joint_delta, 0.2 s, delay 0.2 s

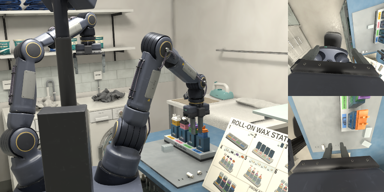R joints -5 1 -57 106 -14 57 -67, 248 -512 174, 0 -1 -100, 35 -94 1, 26. L joints -50 34 2 49 -14 113 48, 374 -55 457, 0 0 -100, 0 -100 0, 110. Torso joints 576. Base. Camera -1096 -148 622, 98 -10 -20, -11 -99 -4

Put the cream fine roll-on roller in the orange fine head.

R572513426632551341353500 L500501500499500500500500 B500500500
